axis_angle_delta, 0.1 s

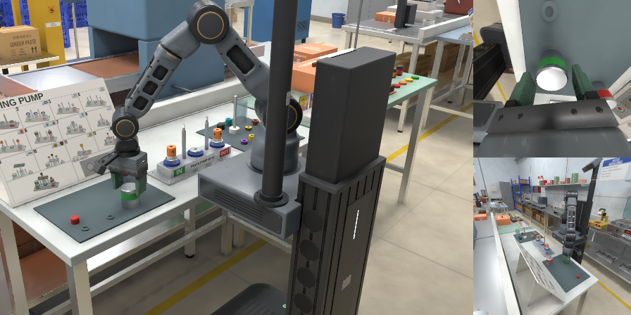R 308 335 62, 0 0 -100, 95 32 0, 64. Base. Camera -704 1056 730, 59 -69 -43, -75 -66 4

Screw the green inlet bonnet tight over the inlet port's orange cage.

position: 0.0 0.0 -0.1; rotation: 0.74 -0.67 0.05 0.1; gripper: 4.0
base: 0.0 0.0 0.0
